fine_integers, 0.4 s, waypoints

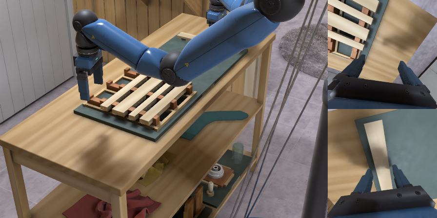R 391 -667 59, 0 0 -100, 24 97 0, 56. L 634 70 177, 0 0 -100, 0 100 0, 94. Base. Camera -2 1337 999, 25 -80 -54, -96 -30 -1
39091,-66713,5864,3812,31151,15,5629,63394,6958,17695,-3,-31411,-5,9400,0,0,0

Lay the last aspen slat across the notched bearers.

39190,-66716,3415,3772,31151,10,5629,63395,6954,17697,-3,-31414,-5,9400,7,-6,-3
